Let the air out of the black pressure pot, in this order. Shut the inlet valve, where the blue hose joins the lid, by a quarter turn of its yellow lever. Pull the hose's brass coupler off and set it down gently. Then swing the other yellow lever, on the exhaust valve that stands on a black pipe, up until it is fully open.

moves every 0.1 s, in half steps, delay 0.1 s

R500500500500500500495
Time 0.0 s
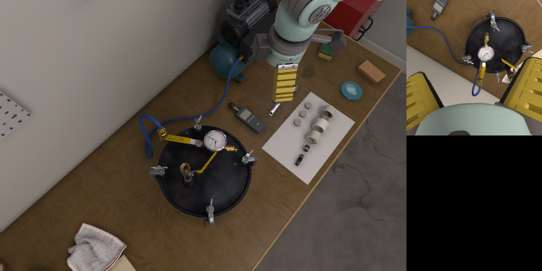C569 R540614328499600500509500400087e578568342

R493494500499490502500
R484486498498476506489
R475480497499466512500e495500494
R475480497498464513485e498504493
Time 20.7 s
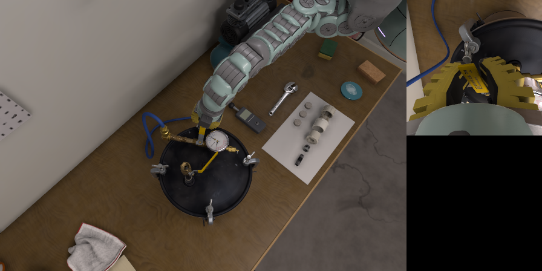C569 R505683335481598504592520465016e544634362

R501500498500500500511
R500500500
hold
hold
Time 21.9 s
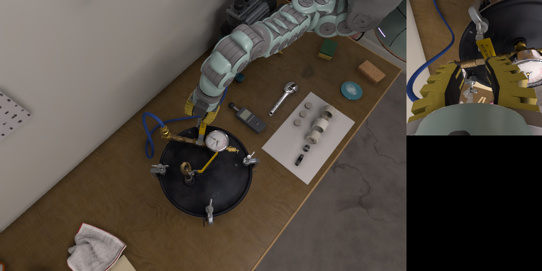C569 R500672336474596488589519458031e543632367

R452504507462506512513
R454504506460506511500
R455506504460506511500e491552526
R454510501461506509500
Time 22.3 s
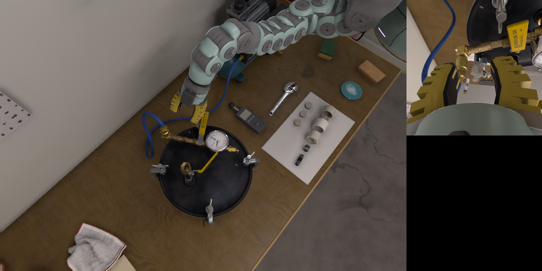C569 R491672337466587464586513450045e541640375

R456514495462506507500
R459518488462504507500
R466520482465502507500
R481516486476502505500
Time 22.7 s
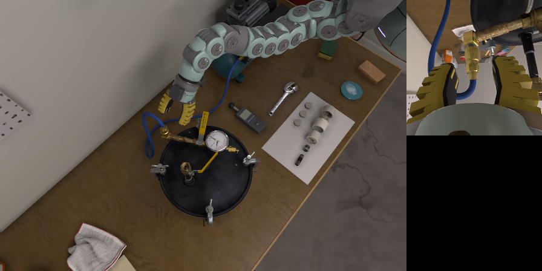C569 R482675336460573444583503445045e539649380

hold
hold
hold
hold
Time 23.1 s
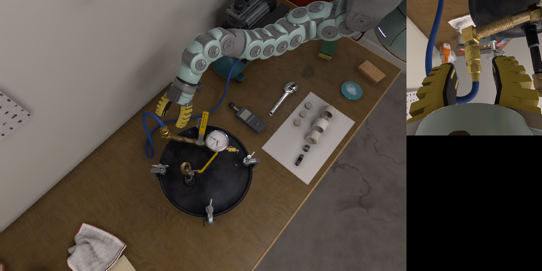C569 R480677334459568440583501444045e538653381

R491512489498500499500
R482522477497502500500
R476530468
R478532469499502502493
R480526473
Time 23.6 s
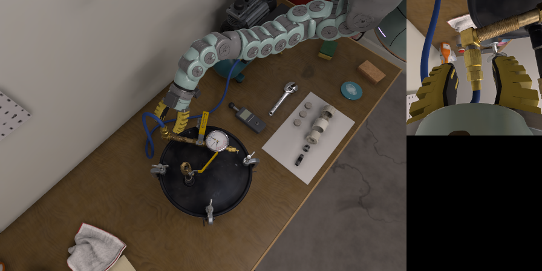C569 R477681331459568439583500444045e536651380

R485522479
R491510489
R496504495
hold
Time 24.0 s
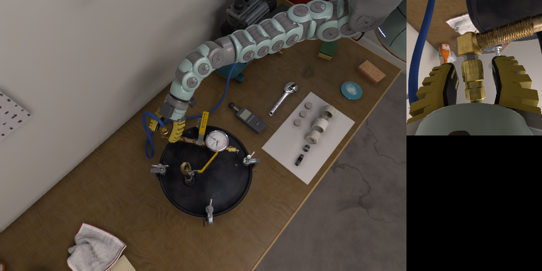C569 R474685326458567439582500443042e533649377

hold
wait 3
R500500500500500500460
hold
hold
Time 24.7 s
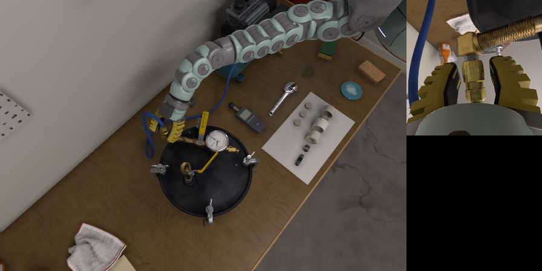C569 R474685326458567439582500443040e533649377

hold
hold
hold
hold
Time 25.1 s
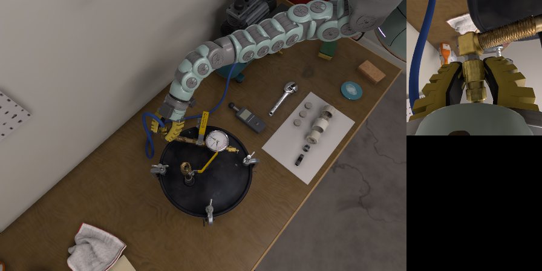C569 R474685326458567439582500443024e533649377

hold
R501502498
hold
hold
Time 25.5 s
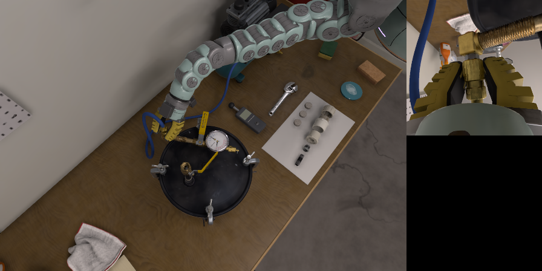C569 R474685326457567439582501443021e533649377

R498498499
R498492499
R496486499
R494482501
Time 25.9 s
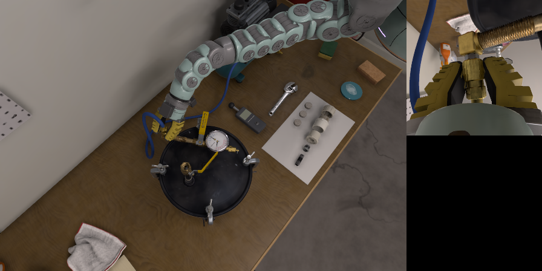C569 R474685327458567440582500443021e533649377

hold
hold
R493474500
R490468500
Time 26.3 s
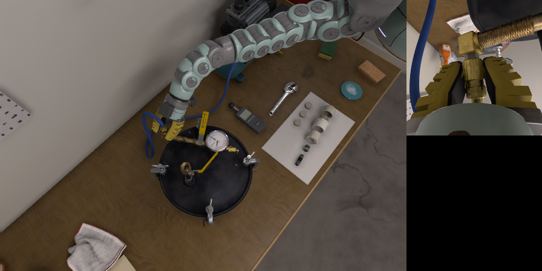C569 R474685327458568440582500443021e533648377

hold
R490468500
hold
hold
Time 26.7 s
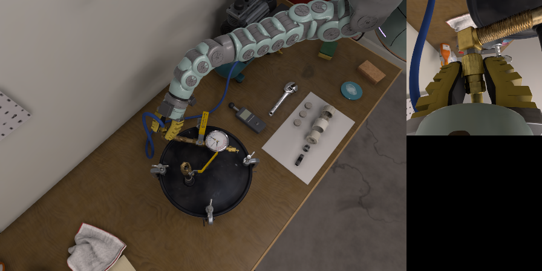C569 R474683326458568439582499443021e532647377

hold
R489442502
R488412503
R486412502
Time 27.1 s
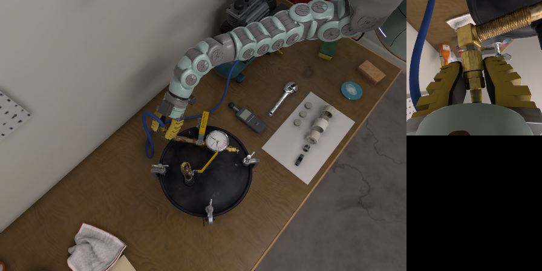C569 R474681327459568440582499443021e532646377

hold
hold
hold
hold
